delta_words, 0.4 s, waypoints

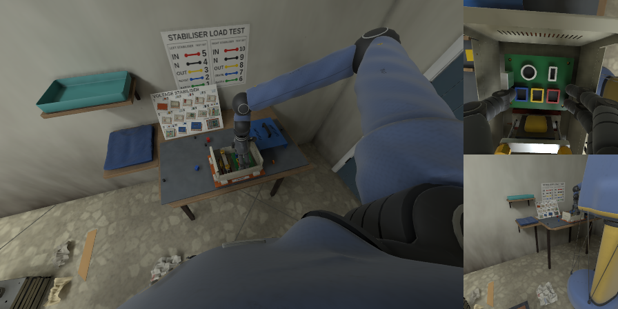R 46 729 515, 1 100 -1, 28 -1 -96, 92, tips 0 -59 177, 15 56 178, -15 56 178. Base. Head -17 53. Camera 1584, 0 80 60, 100 0 0

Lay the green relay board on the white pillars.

R down 4 tipaway 0 close 14t500513500i500489500m500489500 B500500500 E500500
